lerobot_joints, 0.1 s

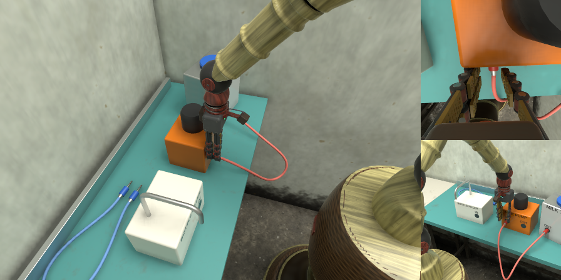R joints 6 12 32 97 1 39 -10, 560 -55 103, 0 1 -100, 6 -100 -1, 35. Torso joints 244. Base. Camera 352 452 749, 28 -62 -74, -92 -39 -2
{"j1.pos": 6.3, "j2.pos": 12.1, "j3.pos": 31.6, "j4.pos": 96.9, "j5.pos": 0.8, "j6.pos": 39.0, "j7.pos": -10.4, "grip.pos": 26, "t1.pos": 243.7, "forward.pos": 0.0, "left.pos": 0.0, "turn_left.pos": 0.0}

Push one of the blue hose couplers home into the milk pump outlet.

{"j1.pos": 4.0, "j2.pos": 8.1, "j3.pos": 30.4, "j4.pos": 99.1, "j5.pos": 0.6, "j6.pos": 41.6, "j7.pos": -0.4, "grip.pos": 23, "t1.pos": 243.8, "forward.pos": -0.1, "left.pos": -0.1, "turn_left.pos": 0.0}
